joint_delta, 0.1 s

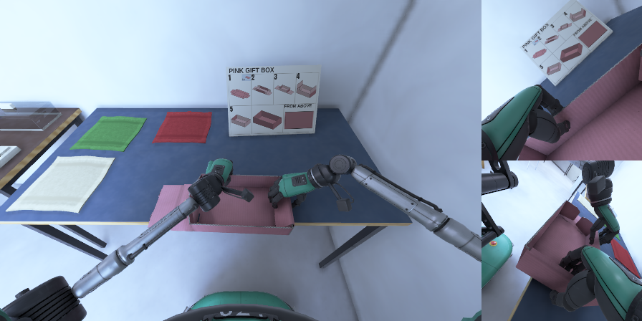R joints 29 50 -44 101 88 -63 -62, 401 -143 38, 0 7 -100, 4 100 7, 42, tips 15 19 124, 21 75 126, 4 76 125, -13 74 122, -28 75 109. L joints 18 25 -46 108 -13 -56 49, 499 45 54, 34 -5 -94, -93 16 -34, 0, tips 16 -36 124, 22 -50 126, 5 -49 122, -12 -48 119, -27 -50 109. Torso joints 302. Base. Head 0 44. Camera 111 0 575, 67 0 -74, 0 -100 0

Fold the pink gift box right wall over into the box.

R504491491501482501514496t500503500i500499500m500501500r500494500l500495500 L499500500499495503502500t501486496i498509496m500505497r500502499l500500500 B500500500 E501499
